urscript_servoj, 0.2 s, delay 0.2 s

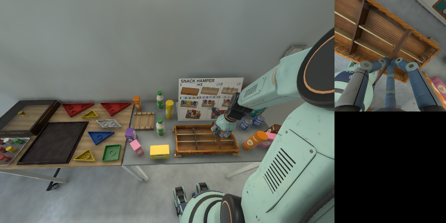R joints 23 11 129 10 33 65, 315 -135 909, 0 3 -100, -11 -99 -3, 0, tips 0 -10 146, 5 4 146, -6 4 146. Torso joints 248. Base. Camera 49 200 1490, 62 -9 -78, -14 -99 0
servoj([0.4060, 0.1875, 2.2468, 0.1662, 0.5787, 1.1382])
rq_move(254)
set_thumb([0.000, -0.010, 0.146])
set_index([0.005, 0.004, 0.146])
set_middle([-0.006, 0.004, 0.146])
set_torso([0.248])
set_base([0.000, 0.000, 0.0000])

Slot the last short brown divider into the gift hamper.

servoj([0.4293, 0.1888, 2.2703, 0.2580, 0.5382, 1.0330])
rq_move(255)
set_thumb([0.000, 0.003, 0.140])
set_index([-0.009, -0.006, 0.136])
set_middle([0.008, -0.005, 0.136])
set_base([0.000, 0.000, -0.0001])
